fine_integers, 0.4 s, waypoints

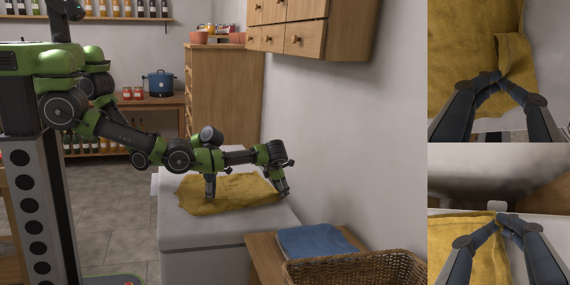R 835 -132 891, 37 5 -93, 15 -99 1, 0, tips 0 -6 146, 12 4 147, -12 7 147. L 541 -128 893, 0 2 -100, -23 -97 -2, 0, tips 0 7 145, 12 -4 147, -12 -4 147. Base. Camera 392 -1189 1484, 14 94 -32, 99 -15 1
83467,-13173,89087,-30546,-2352,-5881,0,0,-558,14598,1151,435,14699,-1151,688,14730,54068,-12824,89299,-30979,3587,-14,0,0,723,14549,1151,-433,14719,-1152,-369,14735,0,0,0

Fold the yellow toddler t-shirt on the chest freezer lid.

83300,-12508,89923,-30995,-2536,-6053,38,0,2381,12670,1151,-1830,13422,-1152,-1728,13450,53923,-11839,90522,-31377,3379,-342,0,0,-2164,12729,1152,1988,13360,-1152,2090,13370,15,0,-1
